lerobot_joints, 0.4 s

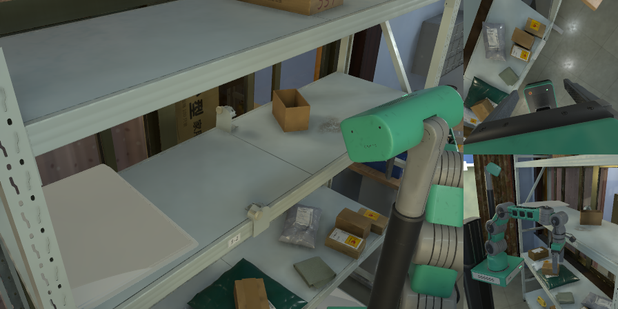R joints 14 10 19 66 0 85 -14, 555 -123 1163, 0 0 -100, 0 -100 0, 110. Torso joints 561. Camera -624 445 1981, 85 0 -53, 0 -100 0
{"j1.pos": 14.0, "j2.pos": 10.4, "j3.pos": 19.2, "j4.pos": 65.7, "j5.pos": -0.2, "j6.pos": 84.7, "j7.pos": -13.8, "grip.pos": 100, "t1.pos": 561.4}

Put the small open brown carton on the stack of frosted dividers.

{"j1.pos": 14.0, "j2.pos": 10.2, "j3.pos": 19.6, "j4.pos": 66.5, "j5.pos": -0.2, "j6.pos": 83.7, "j7.pos": -13.9, "grip.pos": 100, "t1.pos": 585.8}
